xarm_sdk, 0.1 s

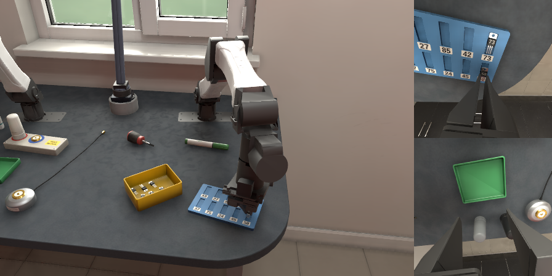R 398 -295 941, -3 2 -100, 5 100 2, 75. L 540 392 851, 20 -8 -98, 38 93 0, 9. Camera 1076 289 1394, -84 1 -55, 1 100 0
right.set_servo_cartesian([397.7, -294.9, 940.8, 178.8, -1.8, 177.3])
right.set_gripper_position(850)
left.set_servo_cartesian([540.3, 392.1, 850.8, 179.8, 12.6, 157.7])
left.set_gripper_position(101)

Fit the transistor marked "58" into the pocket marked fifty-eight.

right.set_servo_cartesian([397.7, -294.8, 940.7, 178.8, -1.8, 177.3])
left.set_servo_cartesian([539.6, 392.3, 849.3, 179.9, 12.3, 157.3])
left.set_gripper_position(57)
